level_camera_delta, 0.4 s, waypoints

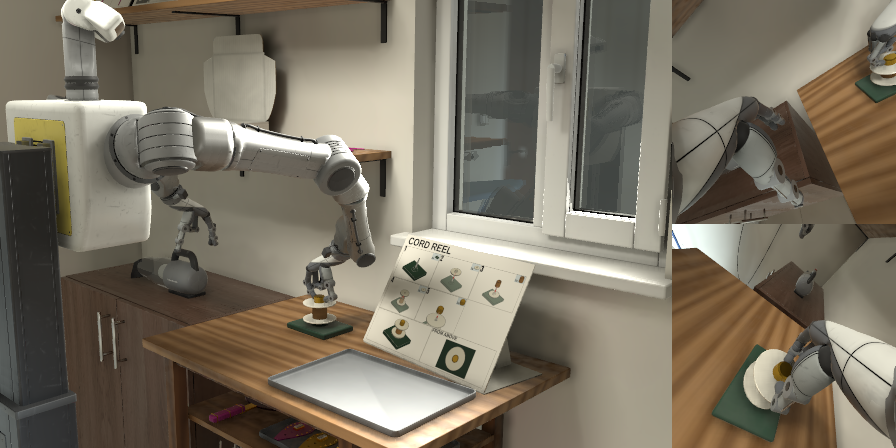R -45 588 1997, 0 100 2, -68 -2 73, 18, tips 16 26 122, 17 75 123, 7 47 80, -11 43 71. L -387 456 2086, -1 100 0, -61 0 -79, 104, tips 9 11 133, 26 -112 135, 7 -113 135, -11 -43 71. Base. Camera 673, 0 19 98, 100 1 0

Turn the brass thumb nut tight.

R499500500500497501494t501505500i500495499m500500499r500500500 L500500500500500500499t500500500i500500501m500501499r500500500 B500500500
